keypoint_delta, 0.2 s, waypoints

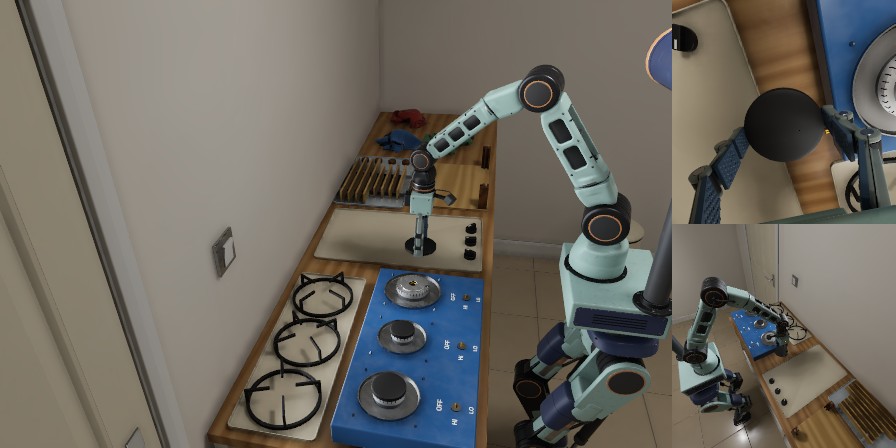R 208 912 1389, -1 100 0, -26 0 -97, 93. Base. Camera 1886, -3 51 86, 100 5 0

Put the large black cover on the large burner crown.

R486490450498501489503500508 B500500500
